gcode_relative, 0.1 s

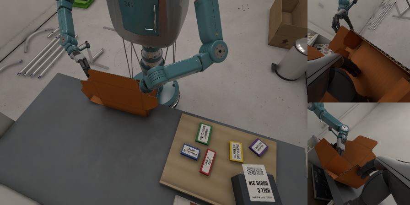R 406 -188 810, 42 54 -73, 44 58 68, 70, tips 15 4 124, 21 89 125, 4 90 125. L 462 91 778, 19 -1 -98, -4 100 -2, 63, tips 14 -10 124, 21 -88 126, 4 -88 126. Base. Camera 855 351 1499, -49 -20 -85, -34 94 -3

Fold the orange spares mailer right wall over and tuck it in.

T1 G91 G1 X-0.1 Y-2.6 Z-9.2 A1.0 B-1.0 C-3.0 S70.6
T2 G91 G1 X0.0 Y0.0 Z0.0 A0.0 B0.0 C0.0 S34.7
T2 M100 (thumb) 0.5 -9.5 -2.0
T2 M100 (index) 0.0 6.5 -1.0
T2 M100 (middle) 0.0 3.3 -0.6
